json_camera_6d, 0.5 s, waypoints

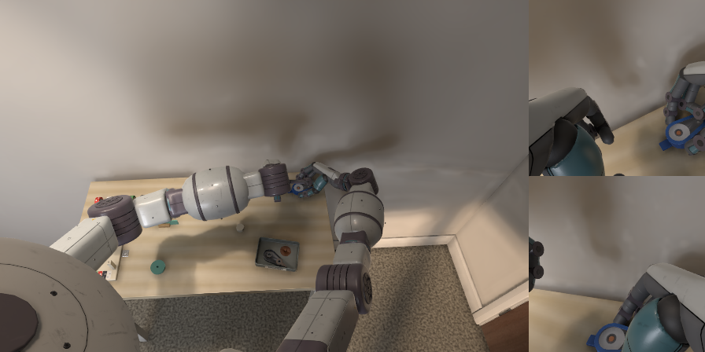R 137 41 1385, -69 52 50, -22 -81 54, 21, tips 28 25 153, 23 86 155, 8 46 85. L 34 40 1286, 2 57 82, 17 81 -56, 27, tips 24 -25 134, 25 -91 135, 9 -54 92. Base. Camera 1171, -1 -58 -82
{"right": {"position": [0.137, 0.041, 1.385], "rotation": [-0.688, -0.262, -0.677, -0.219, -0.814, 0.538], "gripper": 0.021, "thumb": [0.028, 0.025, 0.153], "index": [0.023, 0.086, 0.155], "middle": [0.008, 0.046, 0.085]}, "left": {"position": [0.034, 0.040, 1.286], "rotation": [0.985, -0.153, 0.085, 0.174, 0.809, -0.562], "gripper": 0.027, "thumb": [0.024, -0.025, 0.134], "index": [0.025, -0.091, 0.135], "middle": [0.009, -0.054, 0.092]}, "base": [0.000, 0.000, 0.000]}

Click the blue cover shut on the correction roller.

{"right": {"position": [0.137, 0.036, 1.377], "rotation": [-0.688, -0.263, -0.676, -0.219, -0.813, 0.540], "gripper": 0.034, "thumb": [0.025, 0.016, 0.153], "index": [0.022, 0.096, 0.155], "middle": [0.009, 0.050, 0.089]}, "left": {"position": [0.034, 0.040, 1.286], "rotation": [0.985, -0.153, 0.085, 0.174, 0.808, -0.562], "gripper": 0.027, "thumb": [0.024, -0.025, 0.134], "index": [0.025, -0.091, 0.135], "middle": [0.009, -0.054, 0.092]}, "base": [0.000, 0.000, 0.000]}
